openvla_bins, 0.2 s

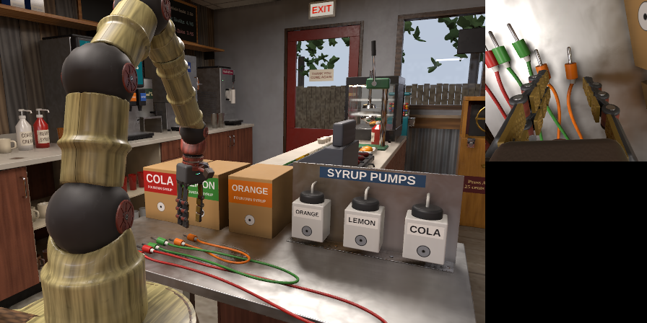R -163 178 1149, -6 97 22, 69 -12 71, 49. Base. Camera 1264, -1 -98 -18

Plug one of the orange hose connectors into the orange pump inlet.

130 143 132 130 123 127 63 128 128 128
